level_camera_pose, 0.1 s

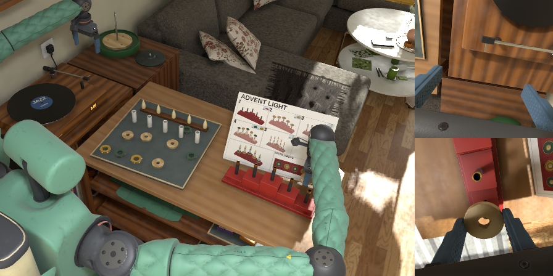R 448 1190 1071, 0 100 0, 42 0 91, 50. L -481 1070 1708, 0 100 0, -87 0 49, 110. Camera 1361, 4 69 73, 100 -6 0
R612797518500600500542500591050 L380768677500600500413500549110

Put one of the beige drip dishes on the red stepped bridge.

R621800514500600500545500589041
